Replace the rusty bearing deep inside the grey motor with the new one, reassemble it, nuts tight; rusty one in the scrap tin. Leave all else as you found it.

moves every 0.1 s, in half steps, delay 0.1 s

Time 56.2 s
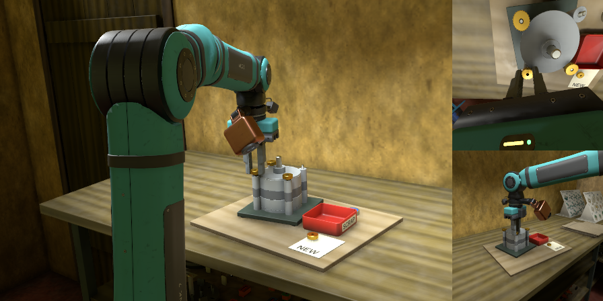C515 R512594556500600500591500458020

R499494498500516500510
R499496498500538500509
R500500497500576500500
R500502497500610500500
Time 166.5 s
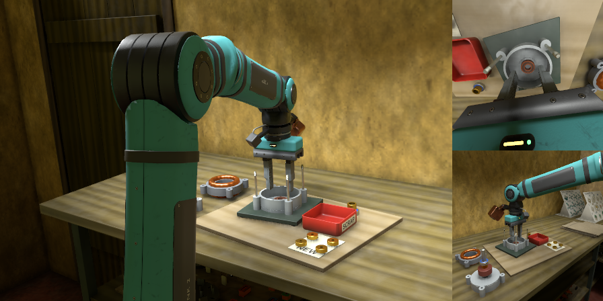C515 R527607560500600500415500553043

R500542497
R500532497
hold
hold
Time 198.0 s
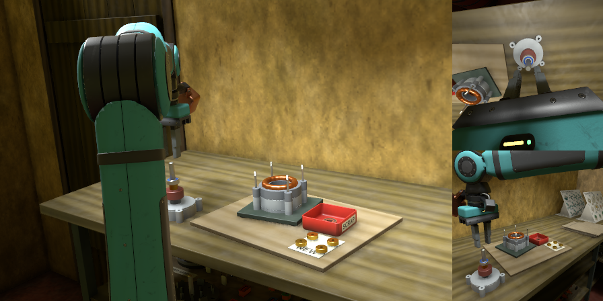C515 R461585573500600500415500553027

hold
hold
hold
R500504497
R500514497
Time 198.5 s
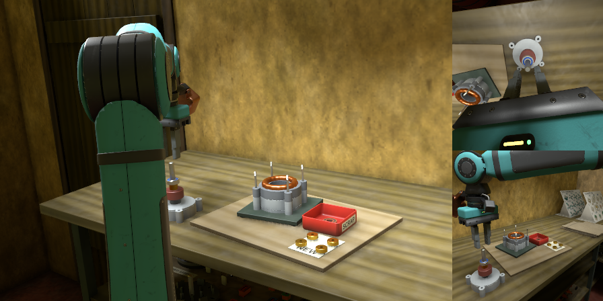C515 R461585573500600500415500553027

R500532497
R500548497
R500558497
R500558497
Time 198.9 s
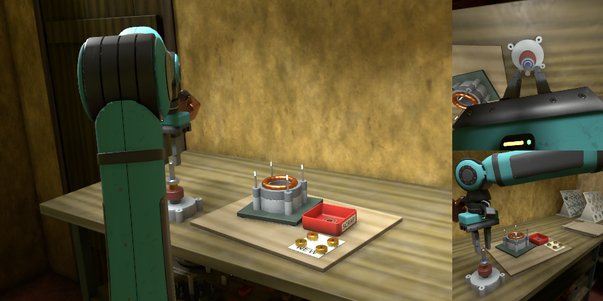C515 R461592573500600500415500553027

R500548497
R500532497
R500518497
hold
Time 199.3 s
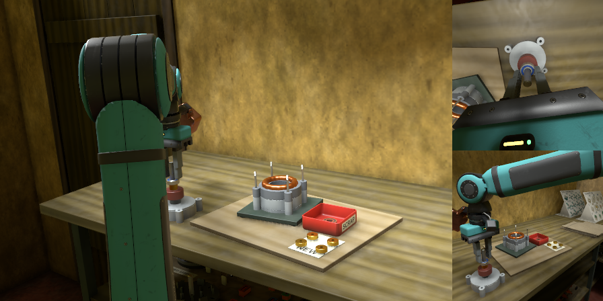C515 R461598573500600500415500553027

hold
hold
R500498497502500499472
hold
hold
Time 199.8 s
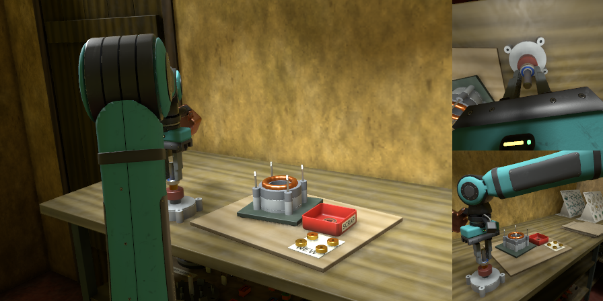C515 R461599573500600500415500553023

hold
R502496499
R502492499
R502484499
R500470497
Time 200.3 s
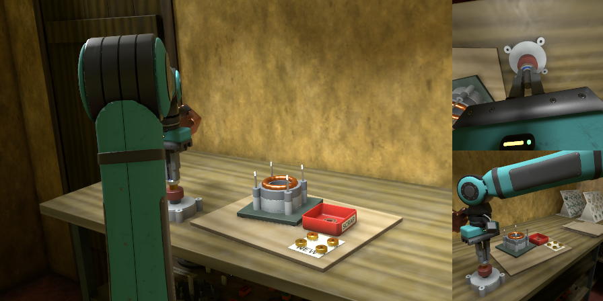C515 R461599574500600500415500553013

R500454497
R500440497
R505430496
R525422492
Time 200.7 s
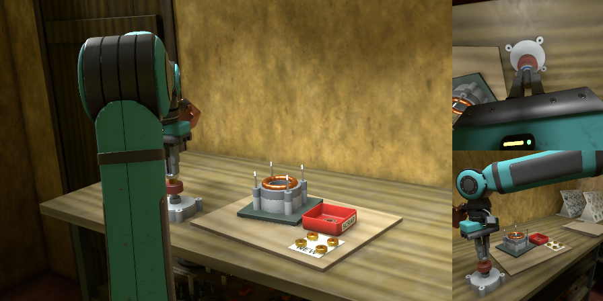C515 R461593573500600500415500553013

R552420487
R584430480
R608444475
R624460472
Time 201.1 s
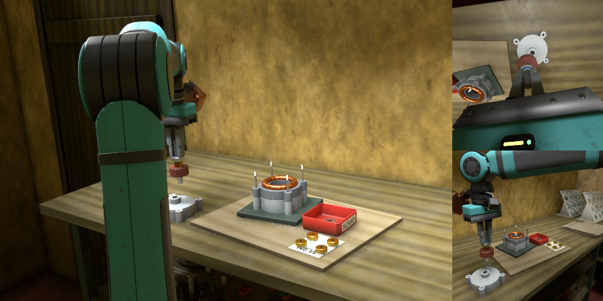C515 R469582572500600500415500553013

R630470469
R631478468500500500500
R631484468
R633488469
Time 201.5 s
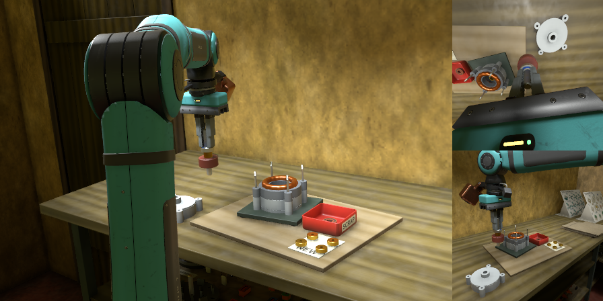C515 R490578567500600500415500553013

R633492469
R634496468
R633500469
R620510473
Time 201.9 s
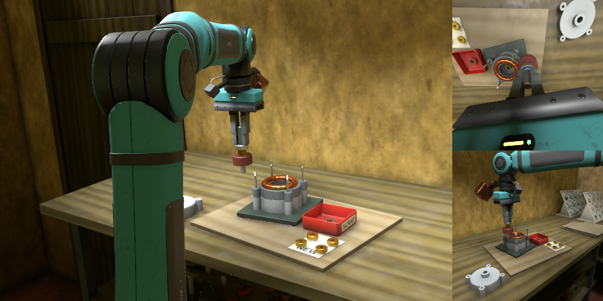C515 R508577563500600500415500553013

R601522476
R568530483
R536532490
R514524495
